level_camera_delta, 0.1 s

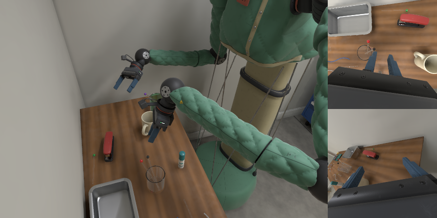R -206 742 935, -48 43 -77, -69 35 63, 110. L -42 684 571, -37 91 -21, -5 21 98, 31. Camera 852, 0 69 73, 100 -1 0

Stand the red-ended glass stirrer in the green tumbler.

R500500500500500500500 L487505456493508497500
